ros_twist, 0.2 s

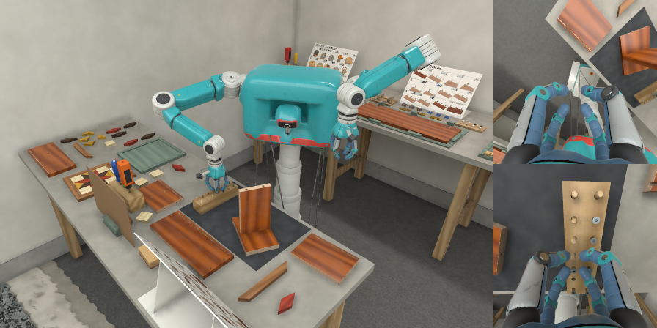R 340 -253 77, -1 -1 -100, -97 -25 1, 23, tips 0 -18 123, 18 0 123, 0 18 123, -18 0 123. L 383 242 348, 1 -1 -100, 86 -51 1, 29, tips 0 21 123, 22 0 123, 0 -21 123, -21 0 123. Base. Camera 1494 235 967, -81 -25 -52, -28 96 -2

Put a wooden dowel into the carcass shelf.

right_twist: {linear: {x: 0.003, y: 0.005, z: -0.069}, angular: {x: 0.00, y: 0.00, z: 0.00}}
right_gripper: {position: 0.023}
right_thumb: {thumb_x: 0.000, thumb_y: 0.000, thumb_z: 0.000}
right_index: {index_x: 0.000, index_y: 0.000, index_z: 0.000}
right_middle: {middle_x: 0.000, middle_y: 0.000, middle_z: 0.000}
right_ring: {ring_x: 0.000, ring_y: 0.000, ring_z: 0.000}
left_twist: {linear: {x: 0.000, y: 0.000, z: 0.000}, angular: {x: 0.00, y: 0.00, z: 0.00}}
left_gripper: {position: 0.030}
left_thumb: {thumb_x: 0.000, thumb_y: 0.000, thumb_z: 0.000}
left_index: {index_x: 0.000, index_y: 0.000, index_z: 0.000}
left_middle: {middle_x: 0.000, middle_y: 0.000, middle_z: 0.000}
left_ring: {ring_x: 0.000, ring_y: 0.000, ring_z: 0.000}
cmd_vel: {linear: {x: 0.000, y: 0.000}, angular: {z: 0.00}}
